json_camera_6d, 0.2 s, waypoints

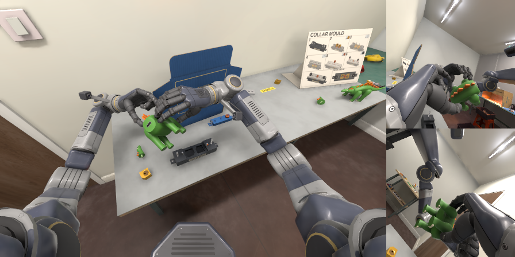R -70 -24 405, -80 57 21, -35 -14 -93, 69, tips 13 5 124, 21 87 126, 4 91 126, -12 83 122, -28 85 109. L -143 -51 442, 67 65 -36, -64 75 18, 47, tips 15 -4 125, 15 -89 125, 6 -43 75, -10 -40 67, -21 -40 60. Base. Head 0 49. Camera 1327, 0 -66 -75
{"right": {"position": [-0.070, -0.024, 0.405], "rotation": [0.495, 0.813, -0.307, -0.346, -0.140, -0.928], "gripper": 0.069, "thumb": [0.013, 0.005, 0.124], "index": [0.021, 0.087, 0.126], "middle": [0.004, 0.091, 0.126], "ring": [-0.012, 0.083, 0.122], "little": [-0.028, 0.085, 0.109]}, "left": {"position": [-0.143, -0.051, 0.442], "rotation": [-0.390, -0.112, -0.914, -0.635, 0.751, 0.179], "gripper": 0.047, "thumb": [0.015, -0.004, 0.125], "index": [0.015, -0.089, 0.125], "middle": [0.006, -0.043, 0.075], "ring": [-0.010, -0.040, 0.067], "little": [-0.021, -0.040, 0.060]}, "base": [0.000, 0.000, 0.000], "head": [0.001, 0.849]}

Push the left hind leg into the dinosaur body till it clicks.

{"right": {"position": [-0.070, -0.024, 0.404], "rotation": [0.495, 0.813, -0.307, -0.345, -0.141, -0.928], "gripper": 0.054, "thumb": [0.014, 0.029, 0.123], "index": [0.020, 0.073, 0.125], "middle": [0.005, 0.082, 0.124], "ring": [-0.012, 0.084, 0.121], "little": [-0.028, 0.085, 0.109]}, "left": {"position": [-0.132, -0.039, 0.436], "rotation": [-0.397, -0.111, -0.911, -0.629, 0.755, 0.182], "gripper": 0.047, "thumb": [0.015, -0.004, 0.125], "index": [0.015, -0.089, 0.125], "middle": [0.006, -0.043, 0.075], "ring": [-0.010, -0.040, 0.066], "little": [-0.021, -0.039, 0.060]}, "base": [0.000, 0.000, 0.000], "head": [0.003, 0.850]}
